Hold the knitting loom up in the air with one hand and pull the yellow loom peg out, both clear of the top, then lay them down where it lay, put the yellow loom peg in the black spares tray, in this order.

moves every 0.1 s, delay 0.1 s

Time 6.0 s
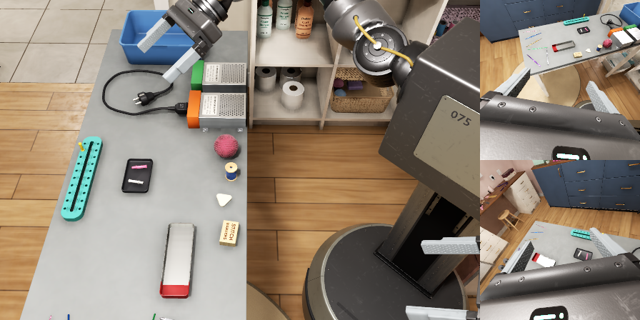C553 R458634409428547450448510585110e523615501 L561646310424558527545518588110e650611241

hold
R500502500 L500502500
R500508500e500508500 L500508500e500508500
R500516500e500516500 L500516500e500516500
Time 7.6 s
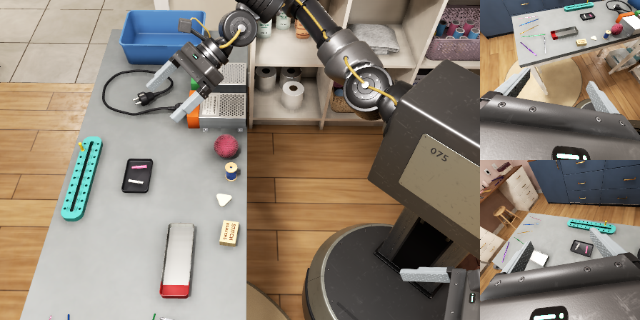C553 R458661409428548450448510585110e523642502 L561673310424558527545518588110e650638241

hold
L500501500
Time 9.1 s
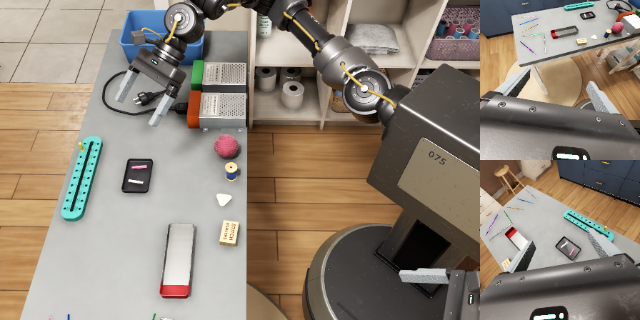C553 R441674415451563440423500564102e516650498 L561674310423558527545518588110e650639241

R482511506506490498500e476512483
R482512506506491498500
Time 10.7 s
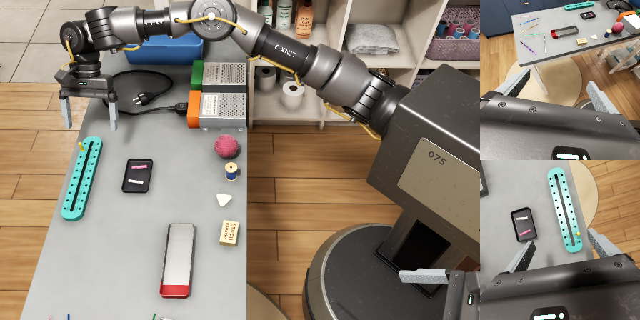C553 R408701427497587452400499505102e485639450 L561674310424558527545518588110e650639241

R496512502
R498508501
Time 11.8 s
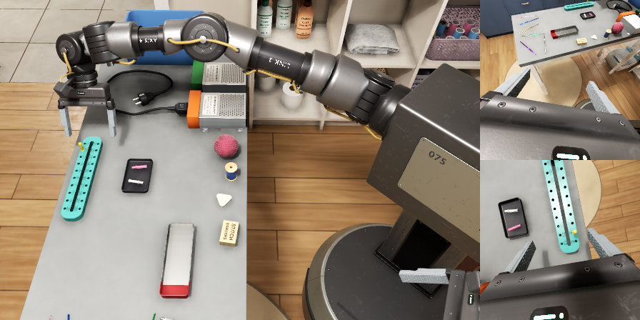C553 R406709428499589454400500502102e482647446 L561674310423558527545518588110e650639241

R499522501
R500523501500500501500
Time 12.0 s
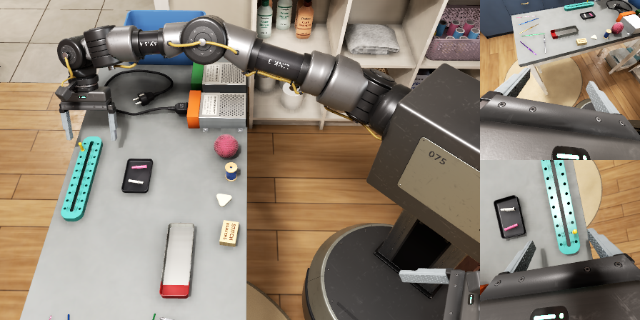C553 R405713428500589454400500502102e481648447 L561674310423558527545518588110e650639241

R500521501
R500517500
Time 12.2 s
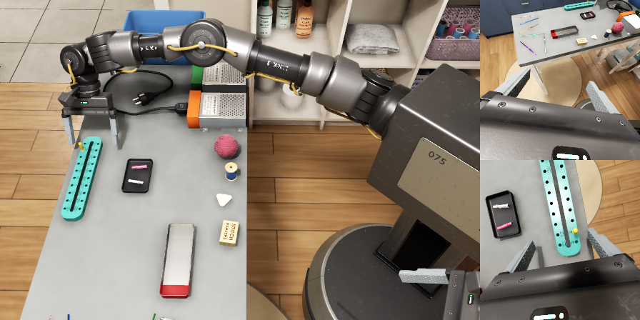C553 R405717428499589454400500502102e481651447 L561674310424558527545518588110e650639241

R500513500
R500508499
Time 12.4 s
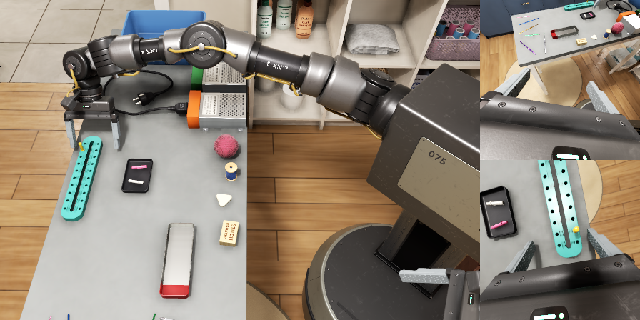C553 R405721428499589454400500502102e481652448 L561674310423558527545518588110e650639241

hold
R501501500
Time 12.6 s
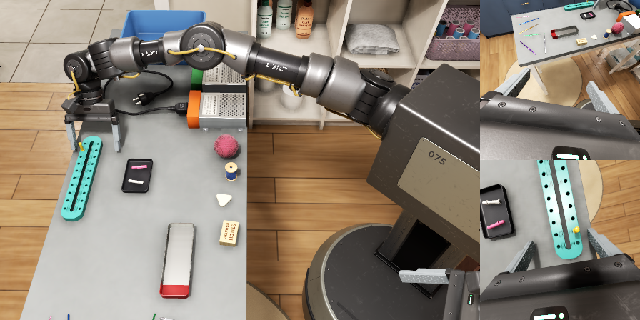C553 R405722428499589454400500502102e481653448 L561674310424558527545518588110e650639241

hold
hold
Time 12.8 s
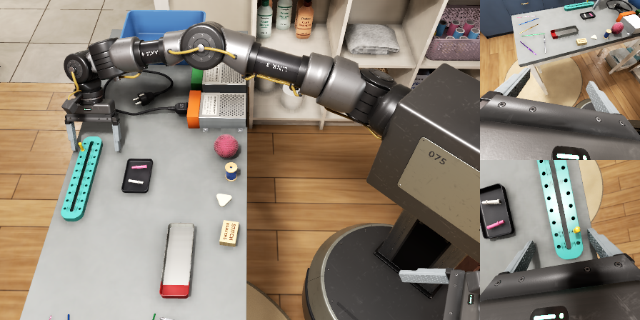C553 R405722428499589454400499502102e481653448 L561674310423558527545518588110e650639241

hold
R500500501500500500460 L500500500500500500460
R500500500500500500460 L500500500500500500460
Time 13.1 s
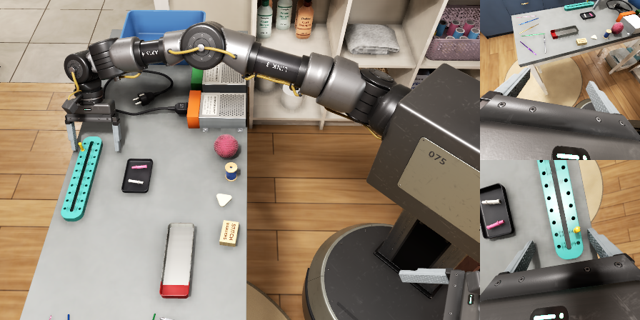C553 R405722428499589454400499502102e481653448 L561674310424558527545518588110e650639241

R500500500500500500460 L500500500500500500460
L500500500500500500460
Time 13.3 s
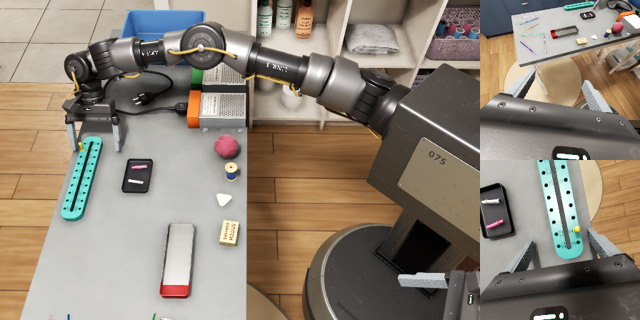C553 R405722428499589454400499502102e481653448 L561674310424558527545518588084e650639241

L500500500500500500460
L501500500500500500463
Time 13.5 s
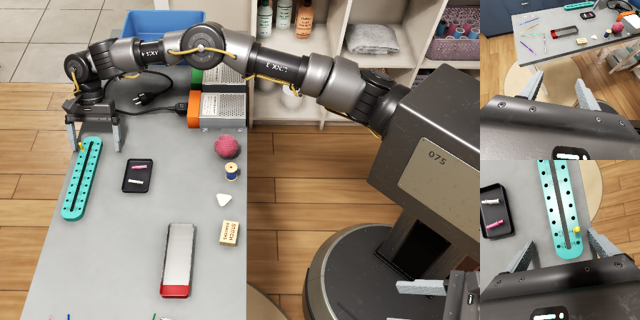C553 R405722428499589454400499502100e481653448 L561674310424558527545518588055e650639241

R500500500500500500460
R500500500500500500460
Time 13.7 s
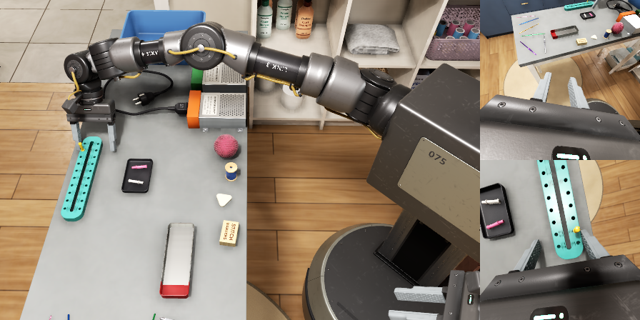C553 R405722428499589454400499502071e481653448 L561674310424558527545518588027e650639241

R500500500500500500460
R500499500500500500460
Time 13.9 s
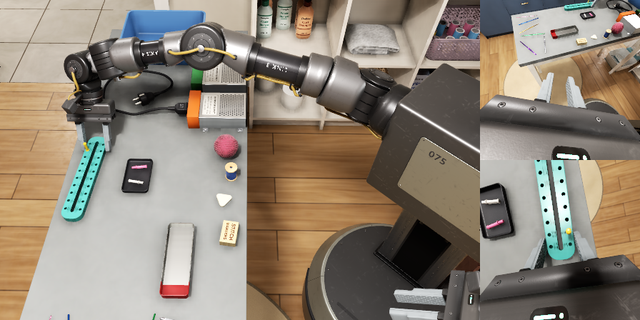C553 R405722428499589454400499502050e481654448 L561674310424558527545518588026e650639241

R500499500500500500490
R500499500500500500490
R500498500500500500490
R501496500
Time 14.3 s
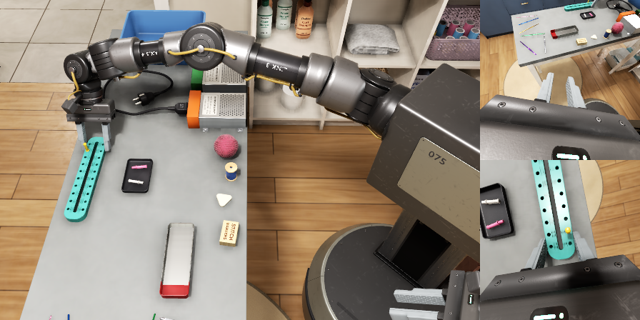C553 R405722428499589454400500502050e481654448 L561674310424558527545518588026e650639241

R501492500
R501488500
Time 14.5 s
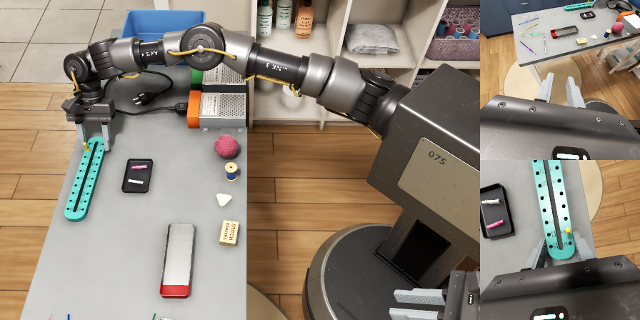C553 R405722428499589454400500502050e481653448 L561674310424558527545518588026e650639241

R501483498
R503479496499499500500
